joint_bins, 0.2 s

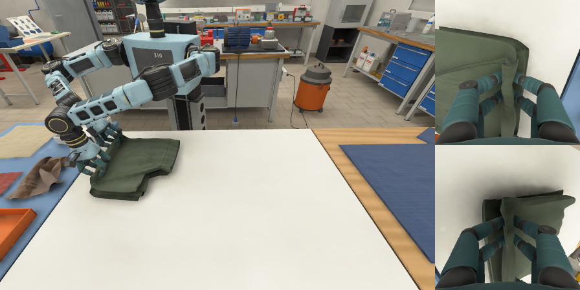R joints 69 54 -84 116 97 -66 -55, 373 -82 57, -17 47 -87, -32 81 50, 3, tips 18 -8 127, 19 11 129, -19 12 130, -19 -9 128. L joints 91 -6 -109 50 -79 83 -14, 529 -21 57, -4 12 -99, 36 -92 -13, 3, tips 18 10 128, 19 -9 128, -19 -10 129, -19 10 129. Torso joints 676. Base. Camera 849 556 571, -73 -27 -62, -34 94 -1

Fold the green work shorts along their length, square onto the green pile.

125 131 129 126 132 131 121 0 128 128 128 128 128 128 128 128 128 128 128 128 127 123 128 120 128 130 125 0 128 128 128 128 128 128 128 128 128 128 128 128 128 128 128 128
